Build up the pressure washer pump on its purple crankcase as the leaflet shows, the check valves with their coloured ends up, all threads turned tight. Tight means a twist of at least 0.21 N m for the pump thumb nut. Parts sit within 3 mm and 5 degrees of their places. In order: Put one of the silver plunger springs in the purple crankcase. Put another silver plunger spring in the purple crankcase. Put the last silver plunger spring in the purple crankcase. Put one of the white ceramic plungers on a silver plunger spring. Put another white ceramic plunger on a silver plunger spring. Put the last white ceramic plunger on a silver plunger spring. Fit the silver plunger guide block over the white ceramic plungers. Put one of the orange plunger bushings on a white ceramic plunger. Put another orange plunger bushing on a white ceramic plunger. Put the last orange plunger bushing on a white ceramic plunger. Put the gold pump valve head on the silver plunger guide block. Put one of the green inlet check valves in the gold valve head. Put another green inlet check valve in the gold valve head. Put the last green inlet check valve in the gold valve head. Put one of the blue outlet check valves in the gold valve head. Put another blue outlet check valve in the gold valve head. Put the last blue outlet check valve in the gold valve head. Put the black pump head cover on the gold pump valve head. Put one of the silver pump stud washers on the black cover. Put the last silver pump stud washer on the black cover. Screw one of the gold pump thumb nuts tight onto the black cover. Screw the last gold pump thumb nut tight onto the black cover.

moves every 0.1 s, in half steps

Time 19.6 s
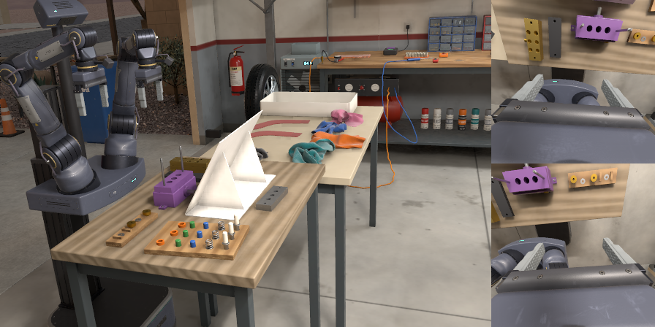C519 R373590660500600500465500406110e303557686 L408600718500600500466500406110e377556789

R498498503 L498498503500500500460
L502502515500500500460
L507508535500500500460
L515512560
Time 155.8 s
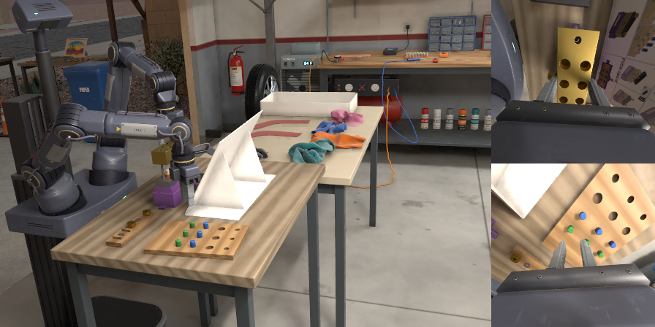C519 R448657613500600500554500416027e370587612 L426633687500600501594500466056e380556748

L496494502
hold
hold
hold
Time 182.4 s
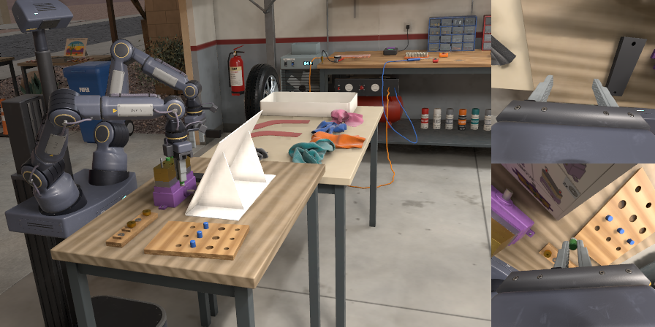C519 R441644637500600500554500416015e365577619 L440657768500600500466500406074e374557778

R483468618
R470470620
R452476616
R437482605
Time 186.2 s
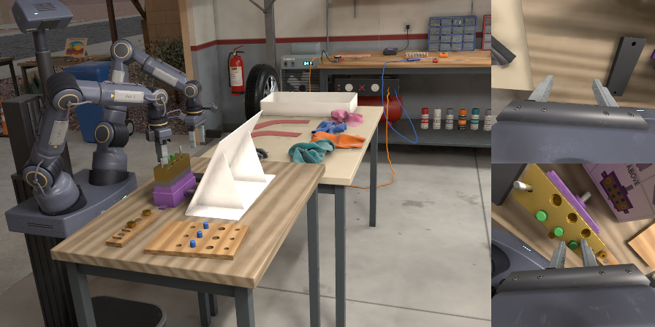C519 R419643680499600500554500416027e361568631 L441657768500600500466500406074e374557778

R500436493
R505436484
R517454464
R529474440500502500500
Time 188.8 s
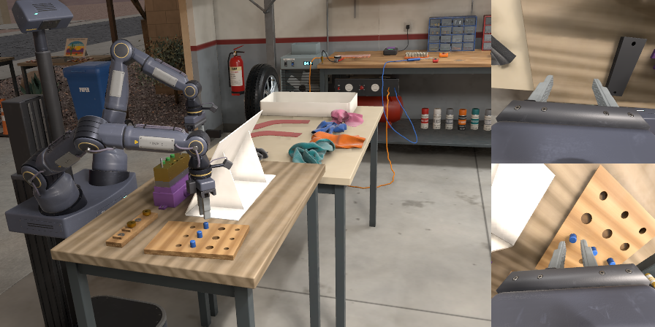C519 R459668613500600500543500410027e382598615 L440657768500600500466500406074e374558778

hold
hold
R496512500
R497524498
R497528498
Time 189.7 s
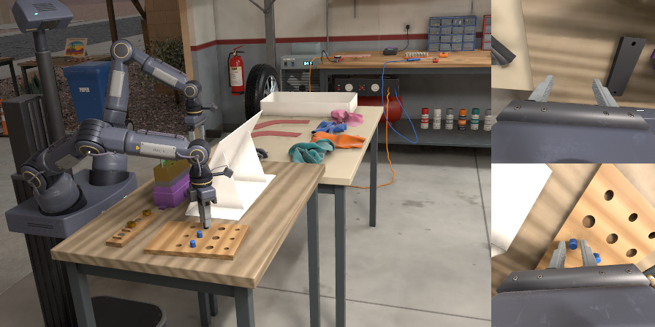C519 R459675613500600500543500410027e382600615 L440657768500600500466500406074e374558778

hold
hold
R497498501500502500473
R497500501
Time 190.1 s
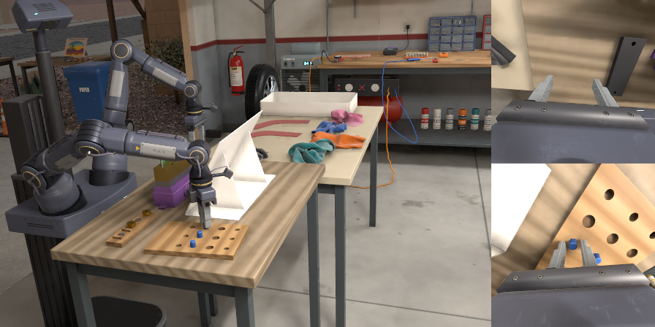C519 R459675612500600500542500409027e382600615 L440657768500600500466500406074e374558778

hold
R498500499
hold
hold
R497478501e498498496
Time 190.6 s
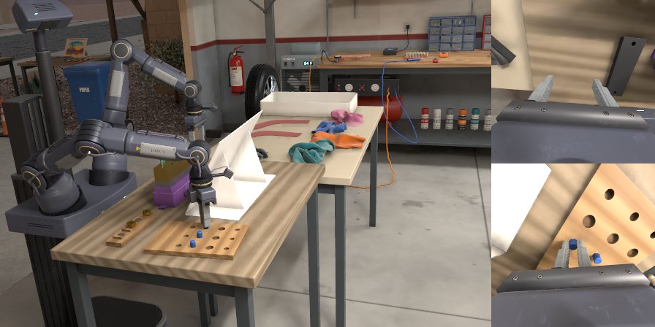C519 R459675613500600500542500409014e383600615 L440657768500600500466500406074e374558778

R493456503
R475442511
R453438523
R436438541
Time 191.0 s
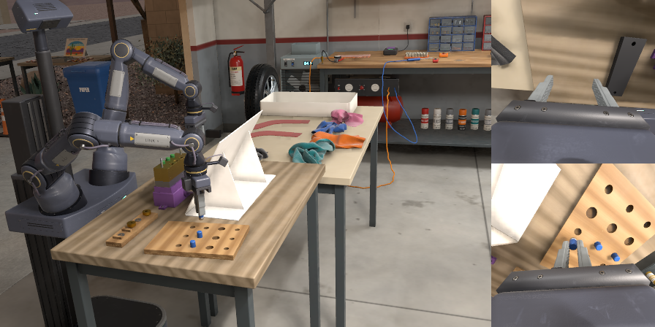C519 R455664615500600499542499409014e377593614 L440657768500600500466500406074e374557778

R425438560
R427440575
R438446584
R453450598
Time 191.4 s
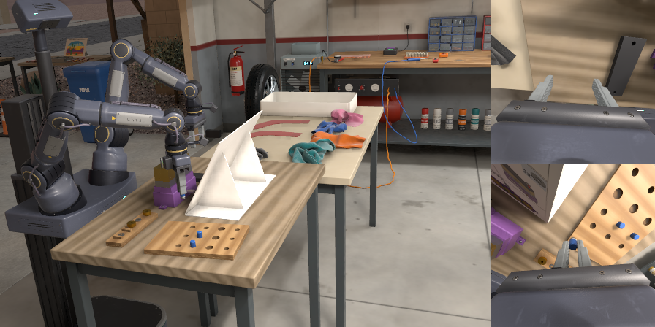C519 R440652630501600499542499409014e364578616 L440657768500600500466500406074e374557778

R466454608
R477458612e503480534
R488462609e514490534
R495466614
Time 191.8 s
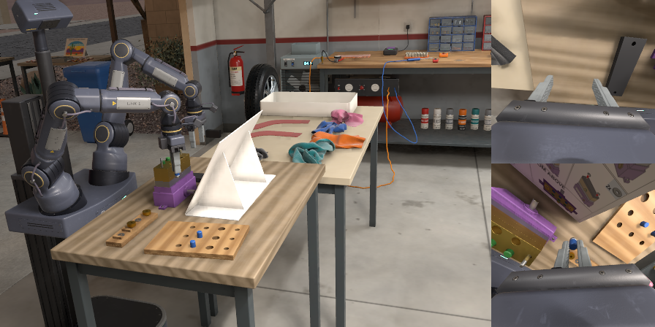C519 R435643654500600499542499409014e363573624 L440657768500600500466500406074e374557778

R500468617
R500474614
R496478612
R490488606
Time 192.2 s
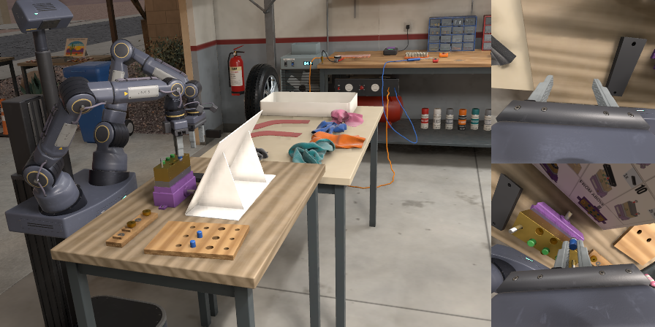C519 R435637679500600499542499409014e370572636 L440657768500600500466500406074e374557778

R487496592
R486508562
R489516533
R493512512
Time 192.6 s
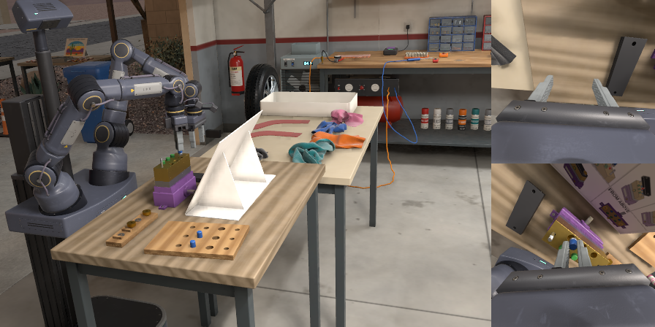C519 R433638694500600499542500409014e373572643 L440657768500600500466500406074e374557778

hold
hold
R498498499
hold
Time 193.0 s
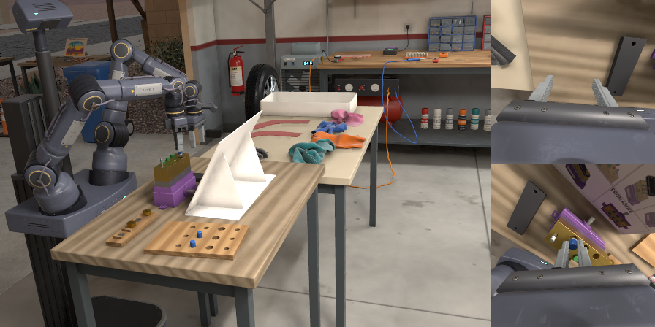C519 R433639695500600500542500409014e374572644 L440657768500600500466500406074e374557778

R498502499
R497506498
R497508498
R497510498
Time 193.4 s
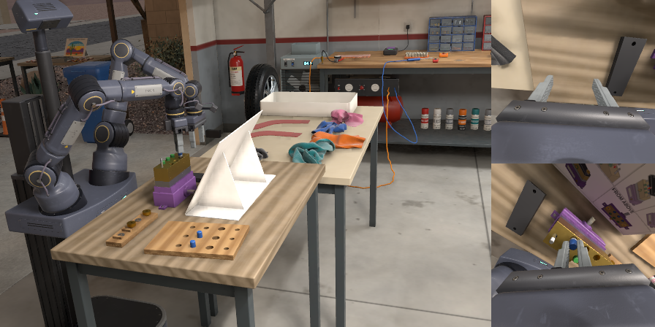C519 R432640695500600500542500409014e374573643 L440657768500600500466500406074e374557778

R498510499
R498510499
R497510498
R497510498
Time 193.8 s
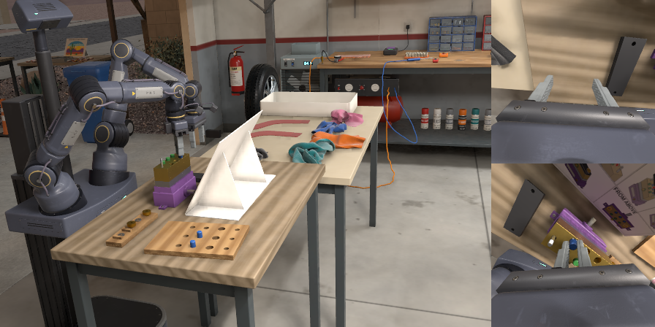C519 R432643695500600500542500409014e374573643 L440657768500600500466500406074e374557778

R497510501
R497510501e508508495
R498506499500500500513
R498502499
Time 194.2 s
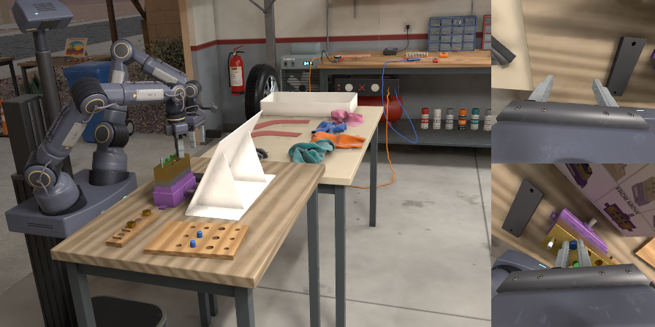C519 R433645695500600500542500409014e375574643 L440657768500600500466500406074e374557778

R498500499
hold
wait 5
R497498498
R495500497
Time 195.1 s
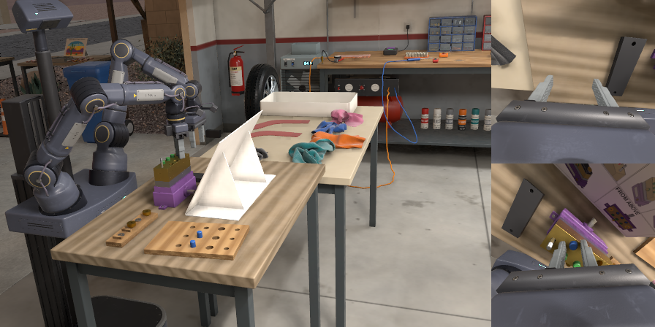C519 R433645695500600500542500409027e375574643 L440657768500600500466500406074e374557778

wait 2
R498498499
hold
R497494498
R498478496
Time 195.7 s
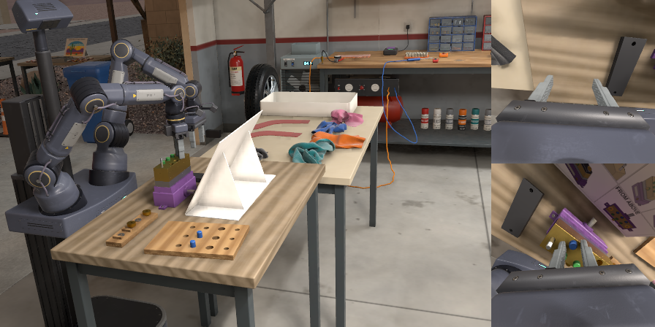C519 R432645695500600500542500409027e375574642 L440657768500600500466500406074e374557778

R500462488
R506462466
R512472437
R518490408
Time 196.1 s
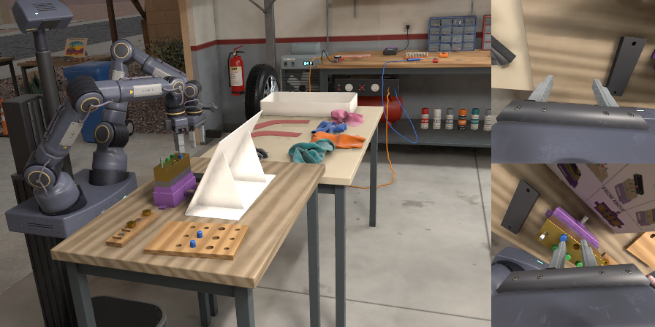C519 R434638687500600500542500409027e372573640 L440657768500600500466500406074e374557778

R523506391
R527518381
R526524383
R524530382
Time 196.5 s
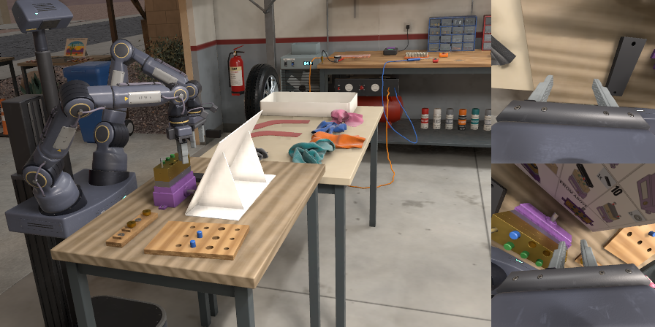C519 R440641663500600500542500409027e370574629 L440657768500600500466500406074e374557778

R524534382e501526452
R526536383
R525538384
R525542384
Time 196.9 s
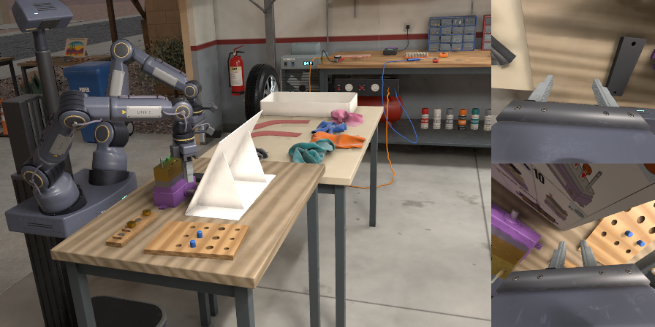C519 R446649638500600500542500409027e370581620 L440657768500600500466500406074e374557778

R525542384
R525546384
R523546388
R520544400
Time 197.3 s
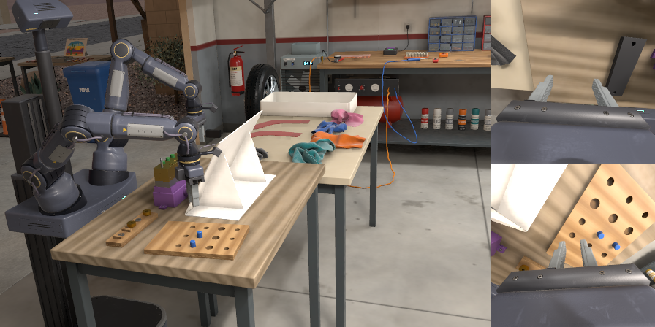C519 R452659613500600500542500409027e374590613 L440657768500600500466500406074e374557778

R519542414
R513536435
R507528460
R503512483
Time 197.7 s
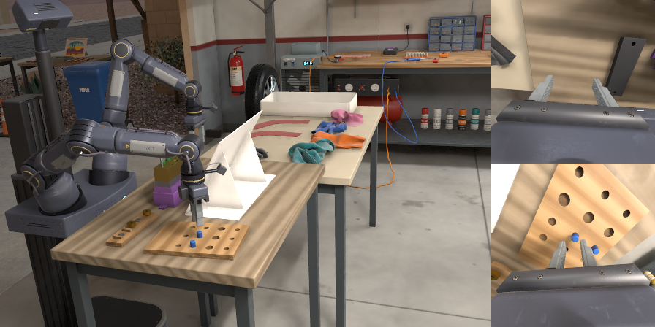C519 R455667598500600500542500409027e379599610 L440657768500600500466500406074e374557778

hold
hold
R497498501
R497500501
R497512501
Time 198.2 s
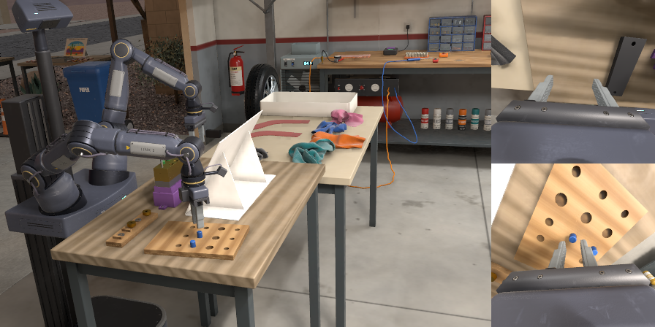C519 R456668598500600500542500409027e379600610 L440657768500600500466500406074e374557778

R497524501
R497528501
R498524499
R498518499
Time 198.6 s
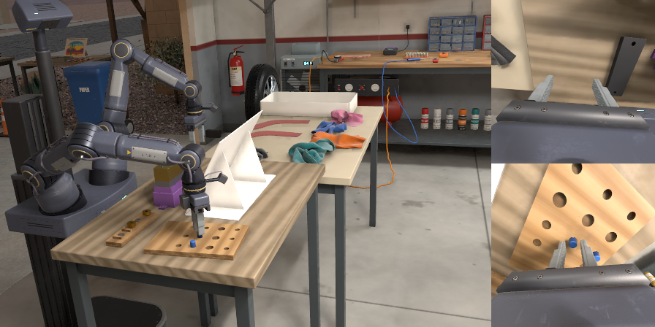C519 R456674598500600500542500409027e379601610 L440657768500600500466500406074e374557778

R498512499
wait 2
R497498501500500500473
R497500501
Re497508493
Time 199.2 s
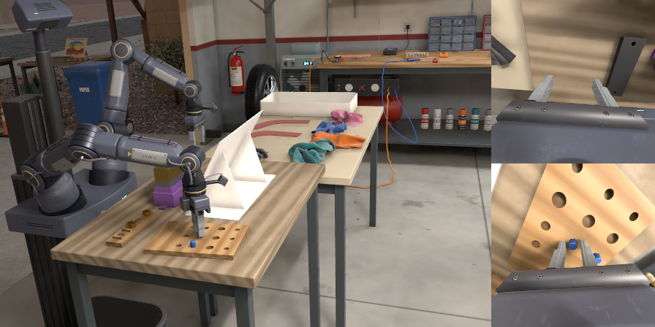C519 R456675598500600500542500409027e379602609 L440657768500600500466500406074e374557778

hold
hold
hold
hold
hold
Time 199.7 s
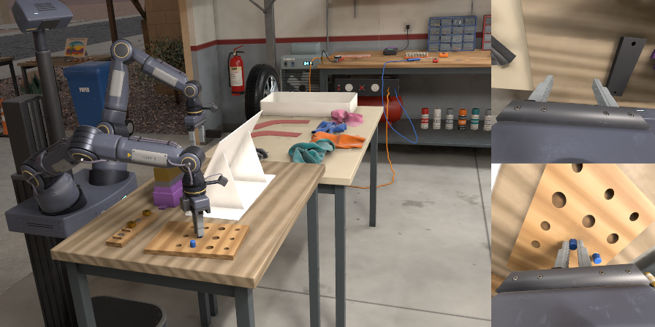C519 R456675598500600500542500409014e379603608 L440657768500600500466500406074e374557778

R497480501
R495458504
R490448524
R483446548
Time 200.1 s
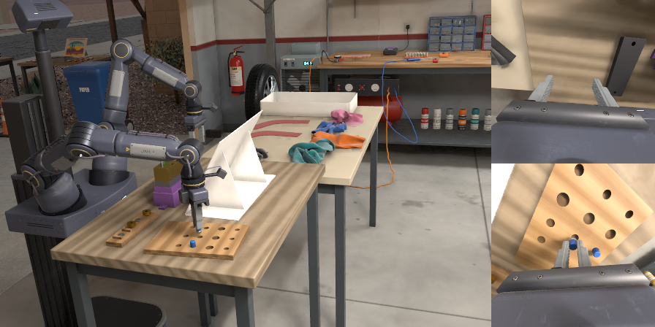C519 R455668600500600500542500409014e378599610 L440657768500600500466500406074e374557778

R477444574
R472444590
R468446600
R467450602
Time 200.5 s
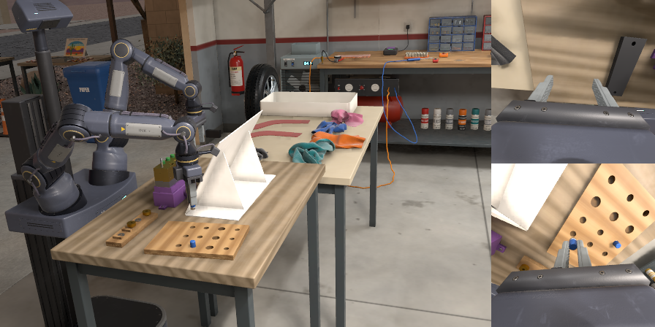C519 R449656619500600499542499409014e372586614 L440657768500600500466500406074e374557778

R466454603
R466456603
R467456606
R467460606
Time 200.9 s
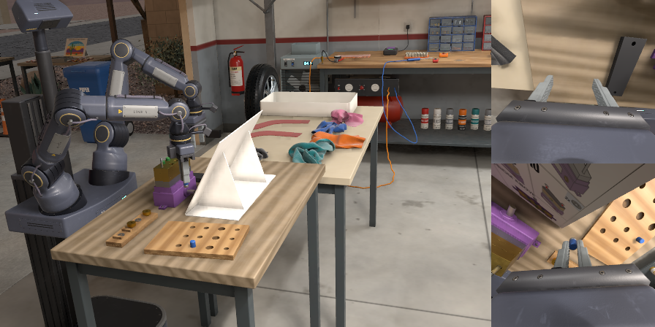C519 R443647642500600499542499409014e368577621 L440657768500600500466500406074e374557778

R467464606e494478529
R466464608e498482531
R465468609
R466474608
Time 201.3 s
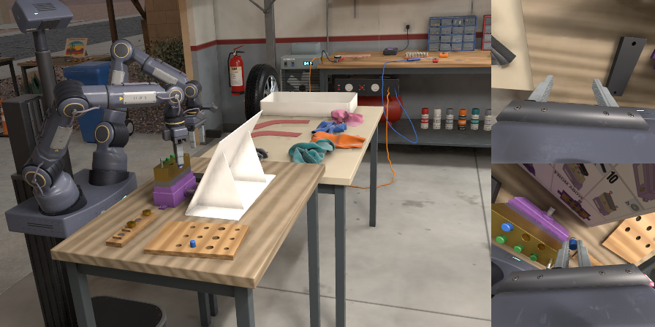C519 R435639666500600499542499409014e367572629 L440657768500600500466500406074e374557778

R468482597
R471492583
R480504558
R489512533
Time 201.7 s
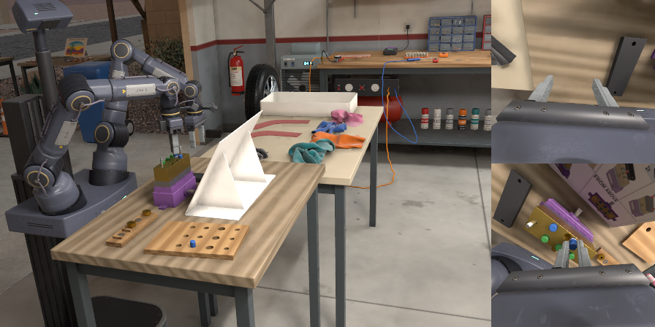C519 R430638684500600499542499409014e368570637 L440657769500600500466500406074e374557778

R495510513
hold
R497500498
hold
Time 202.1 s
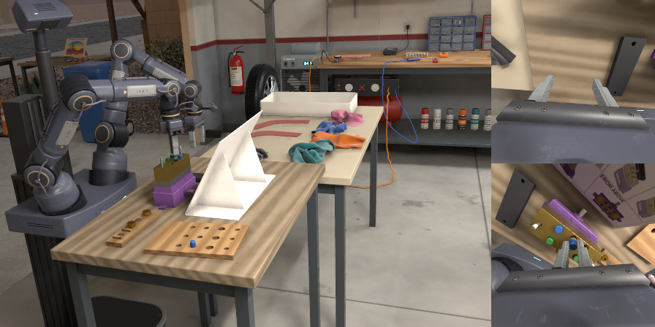C519 R429639686500600500542500409014e369570637 L440657768500600500466500406074e374557778

hold
R498500499
R498502499
R498506499
R498508499
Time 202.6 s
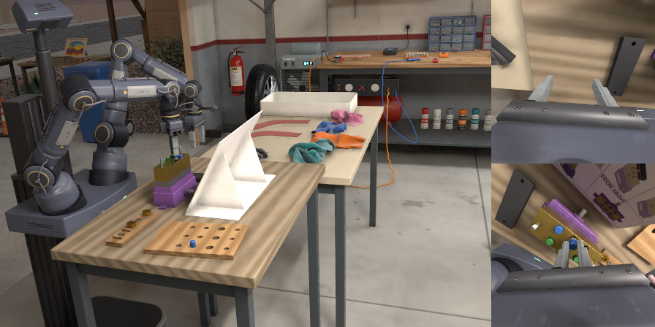C519 R429640686500600500542500409014e369571637 L440657768500600500466500406074e374557778

R497508498
R497508498
R498508499
R498510499
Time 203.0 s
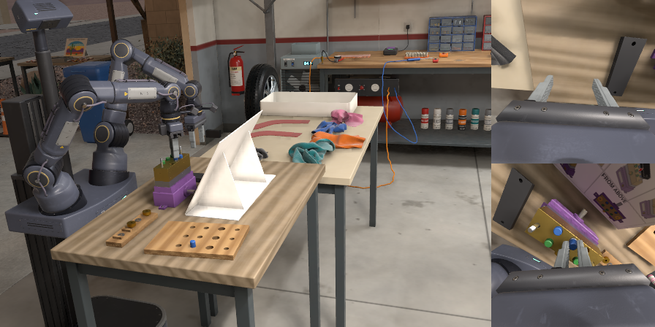C519 R429642686500600500542500409014e370571637 L440657768500600500466500406074e374557778

R496510500
R497510498
R498508499
R498508499501498498513
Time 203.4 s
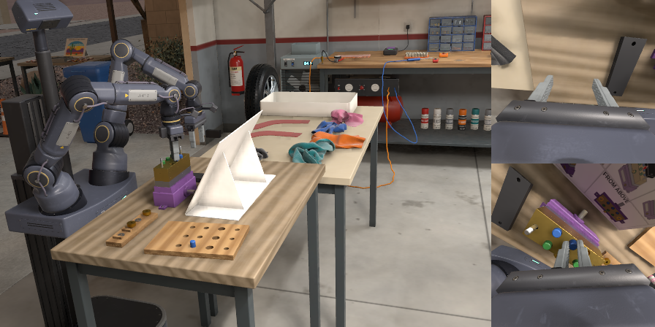C519 R429644686500600500542500409014e370571637 L440657768500600500466500406074e374557778

hold
R496500500500500500500
hold
hold
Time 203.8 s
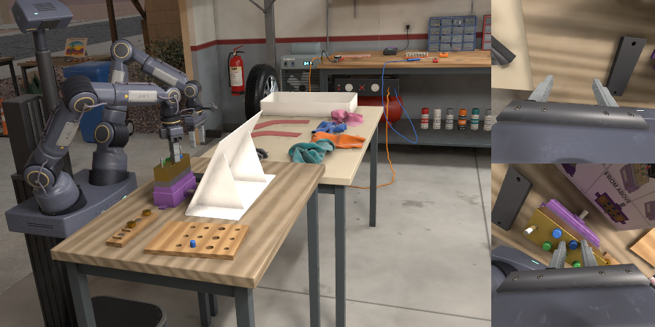C519 R429645686500600500543500410027e370571637 L440657768500600500466500406074e374557778

R498500499
hold
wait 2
R498478496
R499460490
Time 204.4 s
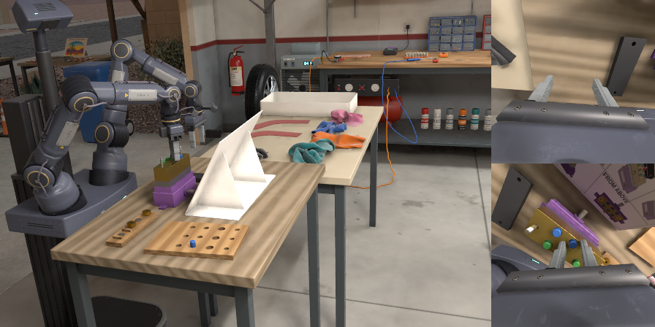C519 R429642686500600500543500410027e370571637 L440657768500600500466500406074e374557778

R504458470
R509468442
R516484414e486506461
R520496396
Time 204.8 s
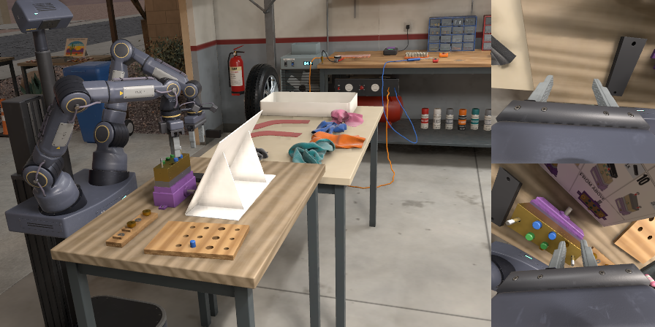C519 R433637672500600500543500410027e366571632 L440657768500600500466500406074e374557778

R522506385
R521514387
R523522383
R521524387
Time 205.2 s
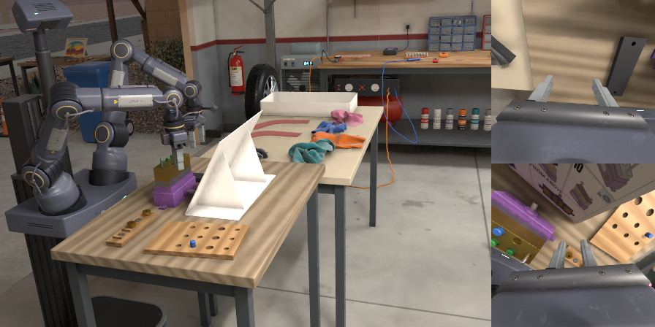C519 R438641647500600500543500410027e364574623 L440657768500600500466500406074e374557778

R520526388
R522530385
R522532390
R523536388e515542463
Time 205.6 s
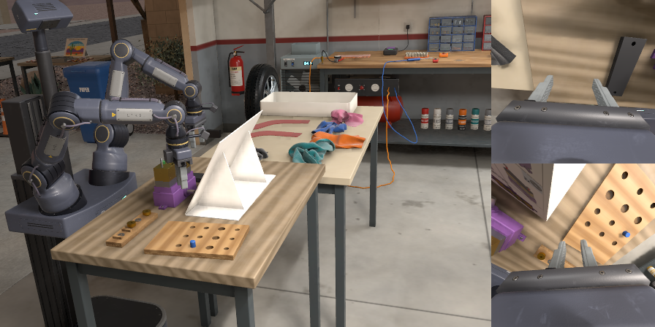C519 R443648622500600500543500410027e365579616 L440657768500600500466500406074e374557778

R521536391
R521538391
R521542394
R519546397
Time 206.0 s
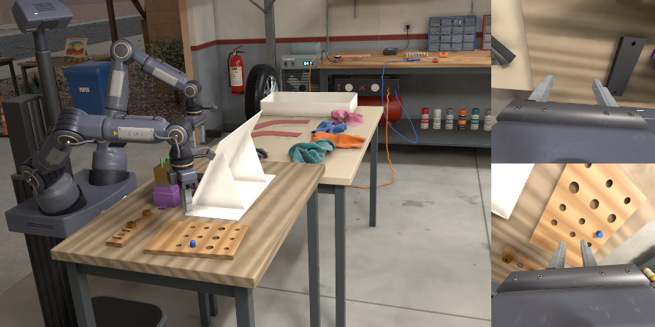C519 R449657599500600500543500410027e371590610 L440657768500600500466500406074e374557778

R518546408
R514544422
R510540448
R504532470
